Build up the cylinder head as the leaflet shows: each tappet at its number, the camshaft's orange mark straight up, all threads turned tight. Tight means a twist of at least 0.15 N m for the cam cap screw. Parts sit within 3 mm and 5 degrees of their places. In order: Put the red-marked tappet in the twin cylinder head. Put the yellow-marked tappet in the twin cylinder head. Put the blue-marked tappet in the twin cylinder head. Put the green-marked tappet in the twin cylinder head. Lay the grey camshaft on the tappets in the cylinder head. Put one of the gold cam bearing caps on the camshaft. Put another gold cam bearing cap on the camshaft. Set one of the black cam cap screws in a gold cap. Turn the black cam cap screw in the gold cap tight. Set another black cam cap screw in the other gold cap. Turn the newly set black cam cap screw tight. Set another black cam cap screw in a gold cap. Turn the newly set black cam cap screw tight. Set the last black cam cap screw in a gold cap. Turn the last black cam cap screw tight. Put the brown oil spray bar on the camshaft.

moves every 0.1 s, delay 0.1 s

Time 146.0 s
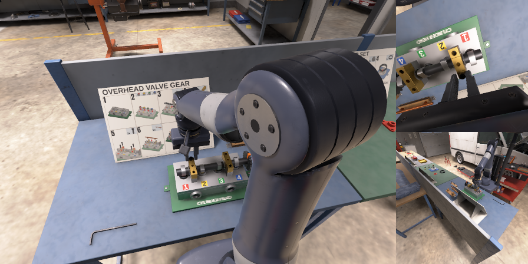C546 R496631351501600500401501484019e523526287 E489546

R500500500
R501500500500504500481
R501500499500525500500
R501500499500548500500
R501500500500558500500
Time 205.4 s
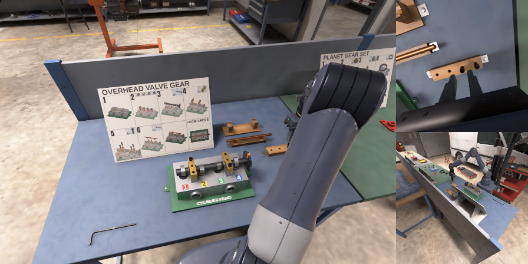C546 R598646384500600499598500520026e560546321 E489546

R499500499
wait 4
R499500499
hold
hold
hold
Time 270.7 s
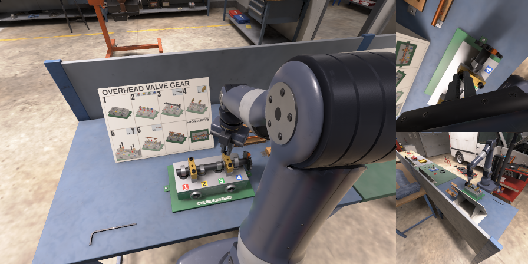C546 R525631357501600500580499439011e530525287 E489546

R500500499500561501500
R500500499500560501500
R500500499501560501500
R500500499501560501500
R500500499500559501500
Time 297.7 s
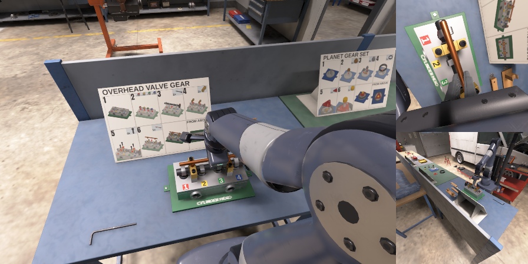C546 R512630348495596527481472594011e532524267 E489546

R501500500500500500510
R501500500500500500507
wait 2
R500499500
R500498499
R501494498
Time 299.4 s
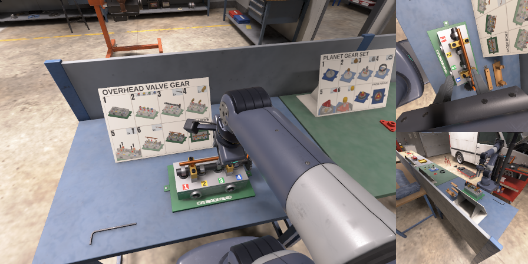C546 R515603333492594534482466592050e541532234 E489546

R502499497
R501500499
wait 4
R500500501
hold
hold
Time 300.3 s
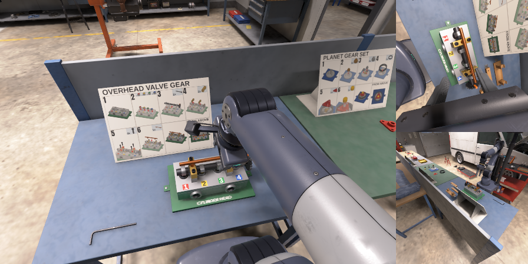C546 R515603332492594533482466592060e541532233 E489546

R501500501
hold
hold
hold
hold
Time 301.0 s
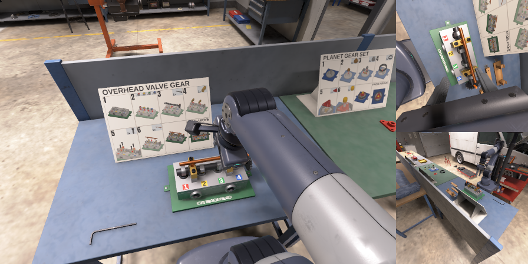C546 R516603332492594533482466592060e541532233 E489546

done
